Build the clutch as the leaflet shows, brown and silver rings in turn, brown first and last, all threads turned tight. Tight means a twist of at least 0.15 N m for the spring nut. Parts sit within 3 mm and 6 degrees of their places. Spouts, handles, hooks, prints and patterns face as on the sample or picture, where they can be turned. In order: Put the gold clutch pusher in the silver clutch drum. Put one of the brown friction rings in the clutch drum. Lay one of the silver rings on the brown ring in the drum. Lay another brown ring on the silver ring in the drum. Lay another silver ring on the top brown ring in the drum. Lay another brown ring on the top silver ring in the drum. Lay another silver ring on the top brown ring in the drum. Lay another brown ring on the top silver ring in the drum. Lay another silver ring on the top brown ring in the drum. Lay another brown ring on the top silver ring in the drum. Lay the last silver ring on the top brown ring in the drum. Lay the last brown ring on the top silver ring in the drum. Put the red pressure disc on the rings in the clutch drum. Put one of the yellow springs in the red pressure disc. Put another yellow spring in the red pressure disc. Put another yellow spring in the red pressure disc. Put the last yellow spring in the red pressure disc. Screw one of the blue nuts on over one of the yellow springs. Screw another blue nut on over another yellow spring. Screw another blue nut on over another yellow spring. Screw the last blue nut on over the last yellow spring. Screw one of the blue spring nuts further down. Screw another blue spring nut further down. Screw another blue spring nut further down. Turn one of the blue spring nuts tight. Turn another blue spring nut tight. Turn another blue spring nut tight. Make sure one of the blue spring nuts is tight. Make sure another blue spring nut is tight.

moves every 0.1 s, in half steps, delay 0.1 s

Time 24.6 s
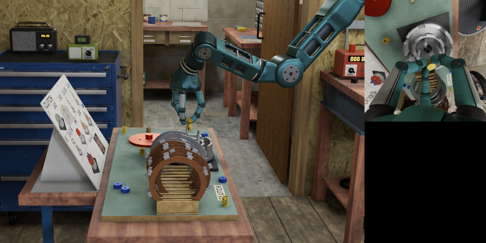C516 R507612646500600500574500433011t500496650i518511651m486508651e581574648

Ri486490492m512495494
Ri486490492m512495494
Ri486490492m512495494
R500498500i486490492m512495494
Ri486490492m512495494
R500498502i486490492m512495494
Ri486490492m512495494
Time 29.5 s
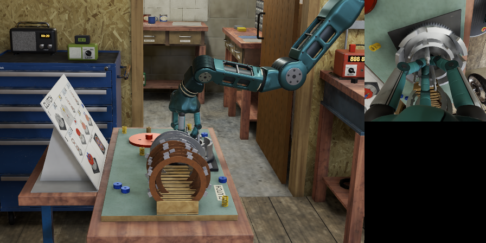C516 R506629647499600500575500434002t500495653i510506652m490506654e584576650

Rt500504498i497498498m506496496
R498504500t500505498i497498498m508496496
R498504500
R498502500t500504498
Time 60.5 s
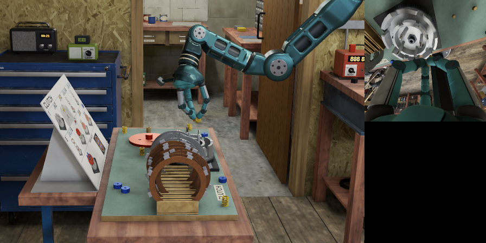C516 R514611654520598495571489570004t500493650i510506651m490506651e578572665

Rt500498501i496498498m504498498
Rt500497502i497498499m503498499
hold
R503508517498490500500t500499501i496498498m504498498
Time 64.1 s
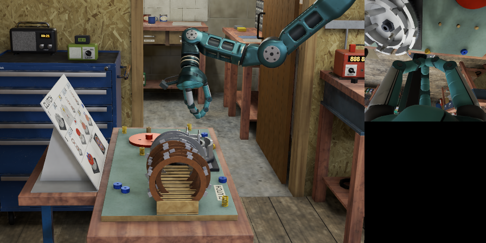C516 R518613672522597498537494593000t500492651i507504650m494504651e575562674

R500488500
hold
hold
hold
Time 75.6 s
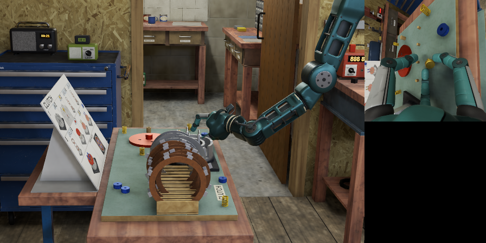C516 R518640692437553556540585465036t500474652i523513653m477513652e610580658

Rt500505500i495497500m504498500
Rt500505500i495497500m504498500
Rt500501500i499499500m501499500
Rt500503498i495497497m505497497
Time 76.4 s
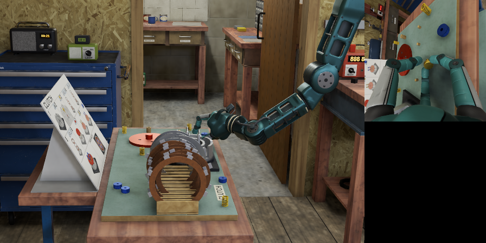C516 R518640692436553555541585466020t500485650i517510652m483510652e611580659

hold
hold
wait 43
R500496500
R500492500
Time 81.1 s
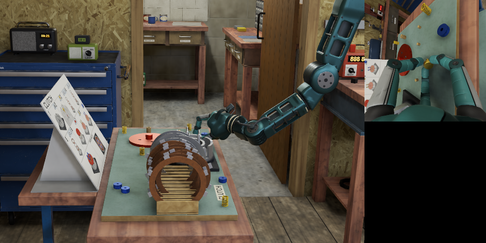C516 R518640692436553555541585466018t500487649i517510652m483510652e611580659

R500486500
R500480500
R502476500
R502472500
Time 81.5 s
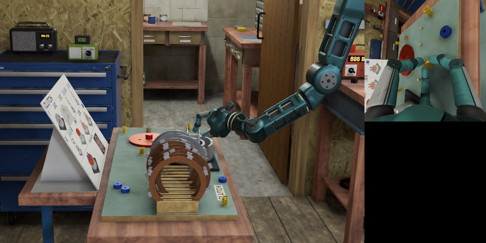C516 R518637692436553555541585466018t500487649i517510652m483510652e614581659

R500478500
R500484500
R500492500
hold
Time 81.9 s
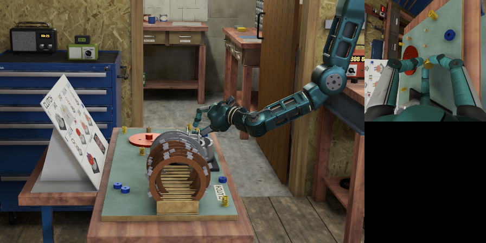C516 R518633692436553555541585466018t500487649i517510652m483510652e618582659

hold
hold
R497492493496502497500
R494482482491504492500
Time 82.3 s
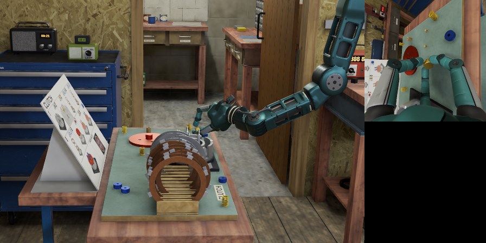C516 R518632692436553555541585466018t500487649i517510652m483510652e618582659

R487466463483506484500
R482454447476508477500
R479444432471506471500
R477444426468506467500
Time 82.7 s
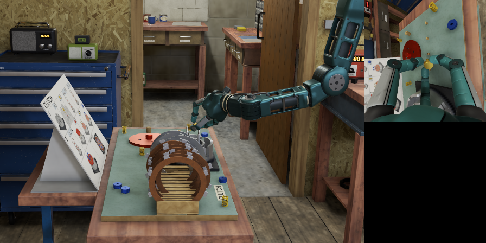C516 R516625684446567550548574453018t500487649i517510652m483510652e619582658

R477446424465502462500
R477450424464500460500
R478452422462496457500
R478454422460494455500
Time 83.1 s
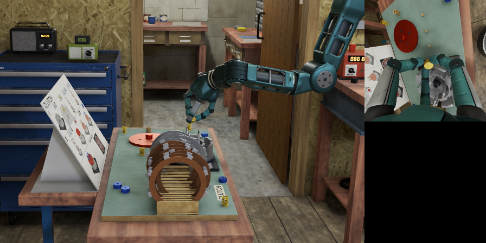C516 R512615667467589531563546437018t500487649i517510652m483510652e608579655

R480462422458494454500
R481474426458494456500
R485494437465492464500
R489514455473494472500
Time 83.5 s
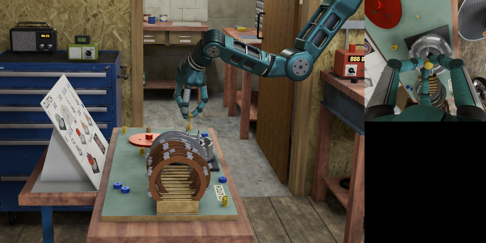C516 R508608651496600503574505433018t500487649i517510652m483510652e588569651

R496530473483496482500
R499538485489498492500
R499544494
R500546498
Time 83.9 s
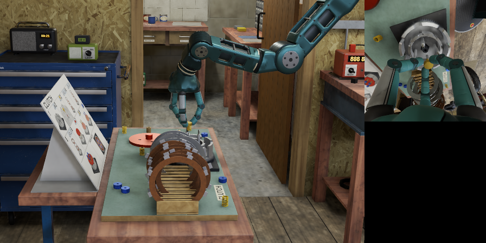C516 R507615645507599492576489435018t500487649i517510652m483510652e581564651

R500544500
R500538500
R500526502
R500518502
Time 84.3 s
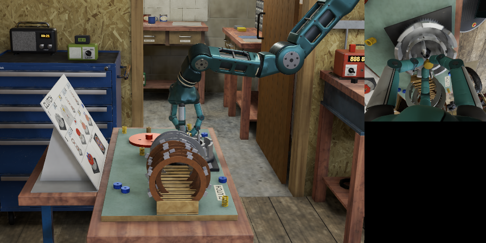C516 R507623645507599492576489435018t500487649i517510652m483510652e581564651

hold
hold
hold
hold
hold
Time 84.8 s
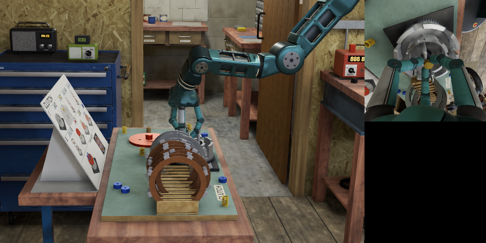C516 R507625645507599492576490435018t500487649i517510652m483510652e581564651

hold
R502502502
R501504504
R500506502
R500506500
R500506500
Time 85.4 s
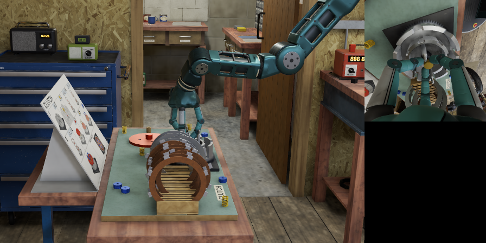C516 R507626646507599492576489435018t500487649i517510652m483510652e582564651

R500506500
R500508500
hold
hold
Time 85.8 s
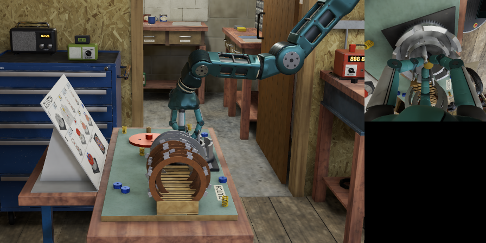C516 R507627646507599492576490435018t500487649i517510652m483510652e581564651

hold
R500502500
R500506500502500502500
R500508500
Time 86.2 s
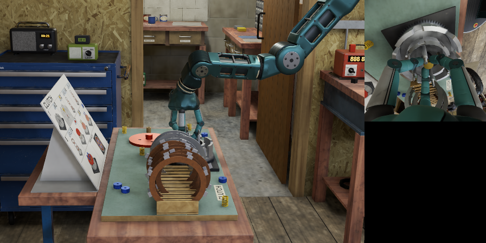C516 R507628646507599492576490435018t500487649i517510652m483510652e581564651

R500510498504500503500
R502510498504500503500
R502510498503500505500
R500508500
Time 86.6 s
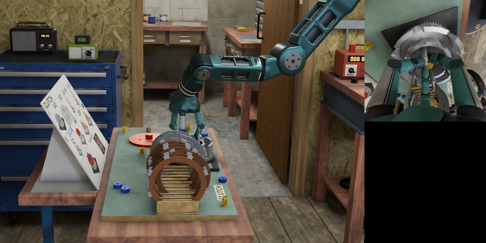C516 R507629646505600494576493435018t500487649i517510652m483510652e582565650

R500504500502500502500
hold
hold
hold
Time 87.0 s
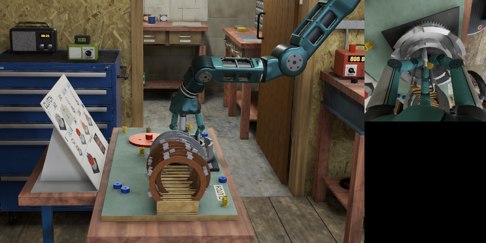C516 R507630646503600495576495435018t500487649i516510651m483510652e583566650

Ri491495496m509495496
Rt500497501i495497497m505497497
R500500500t500492503i501500500m500500499
Rt500490504i503502501m497502501
Ri504502501
Rt500496501i503502501m497501501
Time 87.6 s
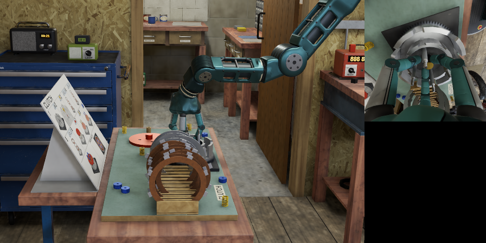C516 R507630646503600495576494435026t500479652i518511652m481511652e583566650

hold
R500496500m499500500
R500490500i499500500
R500486500
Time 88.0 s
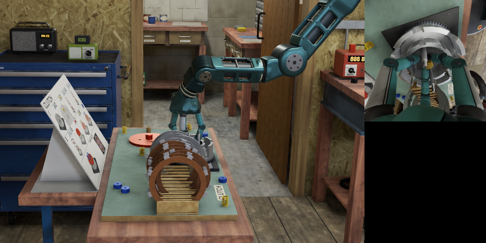C516 R507630646503600495576495435031t500477652i521512652m479512653e583566650

R500480500
R500472500
R500464500
R500458500
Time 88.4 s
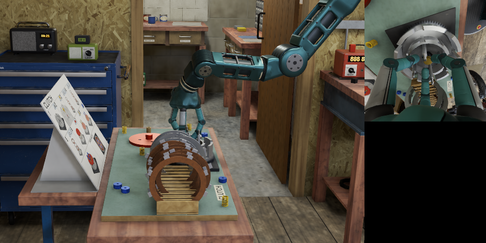C516 R507625646503600495576495435030t500477652i520511652m479512653e584566650

R500458500
R500460500
R500468500
hold
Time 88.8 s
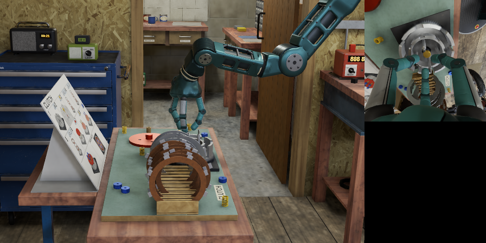C516 R507617646503600495576495435030t500477652i520511652m479512653e583566650

R500496500
R500500500
hold
R500498498498502500500t500504500i497498500m504498500
R503494495494510501500t500505500i496498500m505497500
R505486487487520501500i496498500
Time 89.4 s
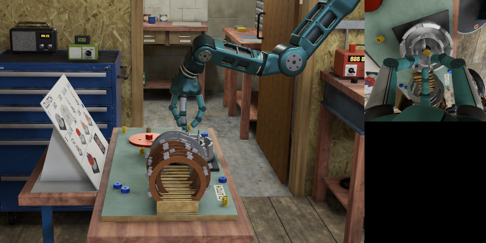C516 R508615645503600495576494435029t500477652i519511652m480512653e583565650

R509478475479532502500t500501499i498499499m502499499
R514472464471544502500t500504498i494496497m506496497
R518470455463556502500t500500501i499500500m501500500
R519472447458562504500t500503500i497498499m504498499
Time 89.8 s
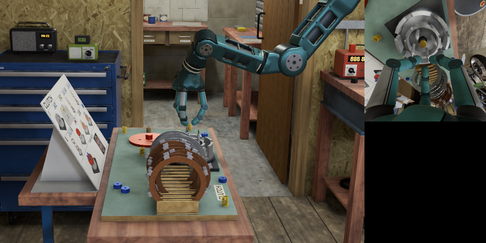C516 R509611640499598481560485422019t500482652i515509652m485509652e584566651

R520478443456564503500t500505498i495497497m506497497
R521484439455564501500t500500501i502501501m499501501
R522488435455564501500t500501500i500500501m500500501
R522490433455566499500t500502499i498499499m502499499
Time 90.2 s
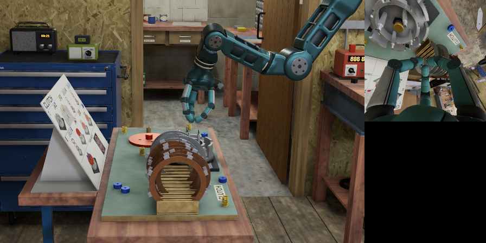C516 R513606628482588456522460411010t500486651i511506650m489506650e588569651

R522494433456566497500t500499500i501501501m498501501
R520496433456566497500t500498501
R520498433456566495500
R520498433455566493500
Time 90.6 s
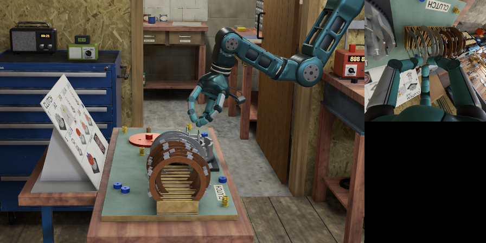C516 R517604613458572445482434427013t500484652i513507651m487507652e597574650

R518498432455566493500
R516496432455566491500
R516498432453566488500
R514498431454566486500
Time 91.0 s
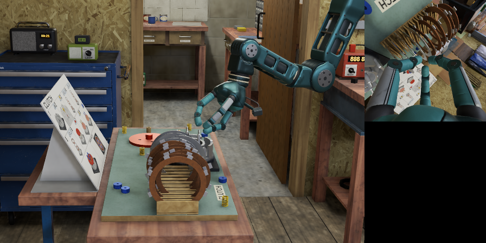C516 R520603599436558449453418467016t500483652i514508652m486508652e605577648

R514498433454564484500
R512498435457560483500
R511500437457558481500
R509500437457558481500
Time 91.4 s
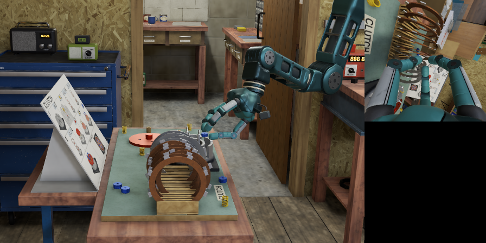C516 R522602586422551465440422518016t500483652i514508652m486508652e609578644

R507500438455558480500
R504500440455558480500
R504502440454556478500
R503502439454554478500
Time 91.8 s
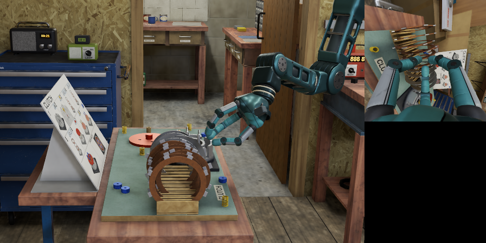C516 R524602573418554482448443564016t500483652i514508652m486508652e609576638

R496508440452554476500
R492512443452554476500
R484516448455550478500
R483520456461540482500
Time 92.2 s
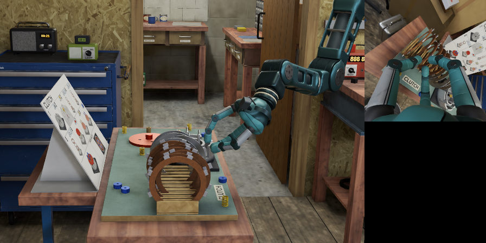C516 R523604561423564494473477594016t500483652i514508652m486508652e606572630

R484518470472528486500
R489512483481516492500
R495504493491508496500
hold
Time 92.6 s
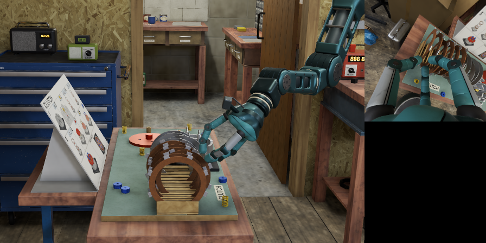C516 R520608554429570496494499600016t500483653i514508652m486508652e603568624

hold
hold
R498502502
R495506503
R491510502
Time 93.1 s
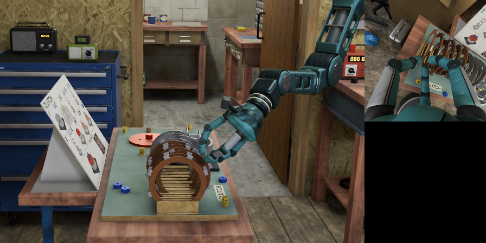C516 R520608554430571496495500600016t500483653i514508652m486508652e603568624

R487512501
R484516501
R482518500
R482518500
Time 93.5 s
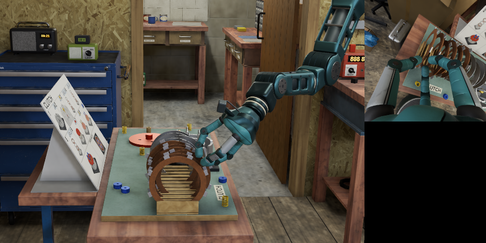C516 R518611554430571496495500600016t500483653i514508652m486508652e601567623

R484516501t500503500i499499500m502499500
R488512499t500505500i497498500m504498500
R492508500t500505500
Rt500505500i496498500m504498500
